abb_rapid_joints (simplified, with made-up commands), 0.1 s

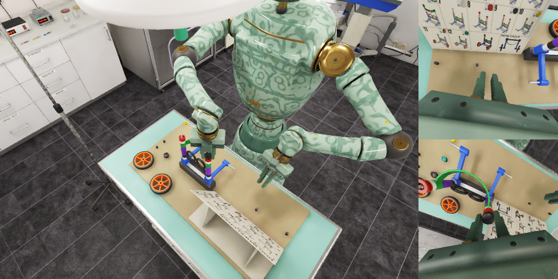R joints 94 -5 -87 61 119 -110 63, 530 67 238, 2 0 -100, -63 78 -1, 25. L joints 44 66 -66 132 51 -79 -96, 429 251 129, 52 -9 -85, -17 -99 0, 14. Torso joints 299. Base. Camera 878 423 958, -44 -44 -78, -69 73 -2
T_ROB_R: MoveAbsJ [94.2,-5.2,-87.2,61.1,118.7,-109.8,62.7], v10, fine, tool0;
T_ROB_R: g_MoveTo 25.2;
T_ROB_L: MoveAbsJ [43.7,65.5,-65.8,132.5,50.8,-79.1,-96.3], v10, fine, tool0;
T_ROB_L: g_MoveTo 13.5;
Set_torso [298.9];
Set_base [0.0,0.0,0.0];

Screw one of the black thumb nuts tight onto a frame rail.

T_ROB_R: MoveAbsJ [96.4,-5.3,-91.1,60.9,120.8,-106.3,88.2], v200, fine, tool0;
T_ROB_R: g_MoveTo 0.0;
T_ROB_L: MoveAbsJ [43.7,65.5,-65.8,132.4,50.8,-79.0,-96.3], v10, fine, tool0;
